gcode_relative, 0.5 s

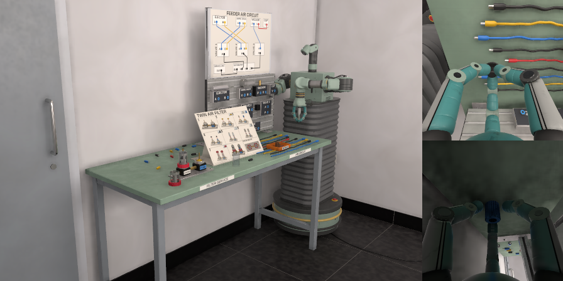R 753 -245 21, 37 -3 -93, 63 75 23, 35, tips 0 -26 146, 22 13 146, -22 13 146. L 424 144 139, 0 0 -100, 86 50 0, 7, tips 0 11 146, 11 -6 146, -10 -6 146. Base. Camera 2759 1542 632, -71 -67 -23, -69 73 0

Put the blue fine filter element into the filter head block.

T1 G91 G1 X0.0 Y0.0 Z0.0 A0.0 B0.0 C0.0 S20.1
T1 M100 (thumb) 0.0 8.0 0.0
T1 M100 (index) -7.2 -3.9 0.1
T1 M100 (middle) 7.1 -3.8 0.1
T2 G91 G1 X0.0 Y0.0 Z0.0 A0.0 B0.0 C0.0 S26.5
